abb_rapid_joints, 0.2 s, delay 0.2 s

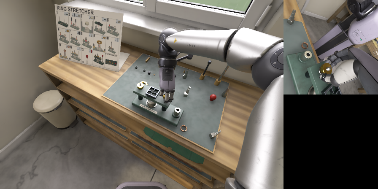R joints 128 21 42 81 155 99 39, 437 -98 928, 1 -1 -100, -100 7 -1, 21, tips 12 21 105, 20 55 105, 5 55 104, -9 36 47. Torso joints 667. Base. Head 0 52. Camera 126 -1 1333, 62 0 -78, 0 -100 0
MoveAbsJ [127.9,21.2,42.3,81.3,154.9,98.5,38.6], vmax, fine, tool0;
g_MoveTo 20.9;
Set_thumb [12.4,21.5,104.6];
Set_index [20.5,55.0,105.1];
Set_middle [5.1,54.9,104.4];
Set_ring [-8.7,35.9,47.2];
Set_torso [666.9];
Set_base [0.0,0.0,0.0];
Set_head [-0.1,51.7];

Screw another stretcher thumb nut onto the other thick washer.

MoveAbsJ [128.0,45.2,50.2,96.7,152.6,70.9,94.7], vmax, fine, tool0;
g_MoveTo 6.2;
Set_thumb [14.0,32.5,102.3];
Set_index [19.3,48.5,103.4];
Set_middle [5.0,50.3,102.9];
Set_ring [-8.7,36.0,47.1];
